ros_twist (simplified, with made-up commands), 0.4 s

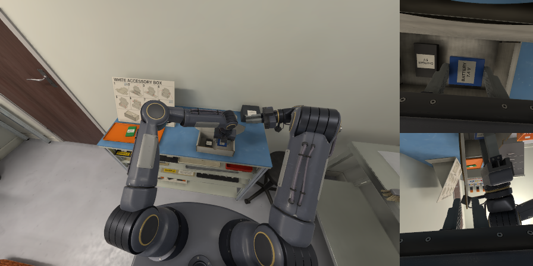R 578 -171 208, 3 95 -31, -100 3 0, 17. L 526 -58 59, 18 0 -98, -3 -100 -1, 55. Base. Head 8 50. Camera 50 10 703, 63 9 -77, 14 -99 0

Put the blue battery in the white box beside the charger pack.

right_twist: {linear: {x: 0.000, y: 0.000, z: 0.000}, angular: {x: 0.00, y: 0.00, z: 0.00}}
right_gripper: {position: 0.017}
left_twist: {linear: {x: 0.007, y: 0.001, z: -0.092}, angular: {x: 0.00, y: 0.00, z: 0.00}}
left_gripper: {position: 0.053}
cmd_vel: {linear: {x: 0.000, y: 0.000}, angular: {z: 0.000}}
head: {pan: 0.00, tilt: 0.00}
